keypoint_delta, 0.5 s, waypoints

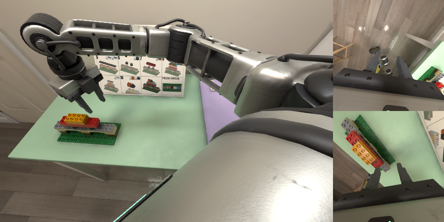R -238 314 270, -1 100 1, 48 0 88, 46. L -463 286 -126, 0 100 0, -15 0 99, 46. Base. Head -37 53. Camera 457, 0 80 61, 100 0 0

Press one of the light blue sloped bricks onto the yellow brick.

R613511549474499531530499471 L500500500500500500500500500 B500500500
